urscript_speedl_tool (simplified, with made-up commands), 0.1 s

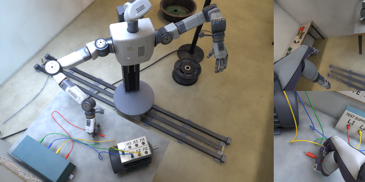R -269 1263 446, 34 93 -12, -35 0 -94, 10, tips 17 29 106, 17 65 107, 6 43 74, -10 40 66, -21 39 59. L 452 902 754, 0 100 0, -25 0 97, 96, tips 15 12 123, 21 -106 124, 4 -106 125, -13 -107 122, -28 -104 102. Base. Camera 1289, 0 85 53, 100 1 0

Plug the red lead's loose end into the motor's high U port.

right: speedl(in_tool([0.039, 0.005, 0.073, 0.00, 0.00, 0.00]), a=5)
right: rq_move(228)
right: set_thumb([0.000, 0.000, 0.000])
right: set_index([0.000, 0.000, 0.000])
right: set_middle([0.000, 0.000, 0.000])
right: set_ring([0.000, 0.000, 0.000])
right: set_little([0.000, 0.000, 0.000])
left: speedl(in_tool([0.000, 0.000, 0.000, 0.00, 0.00, 0.00]), a=5)
left: rq_move(0)
left: set_thumb([0.000, 0.000, 0.000])
left: set_index([0.000, 0.000, 0.000])
left: set_middle([0.000, 0.000, 0.000])
left: set_ring([0.000, 0.000, 0.000])
left: set_little([0.000, 0.000, 0.000])
set_base([0.000, 0.000, 0.00])
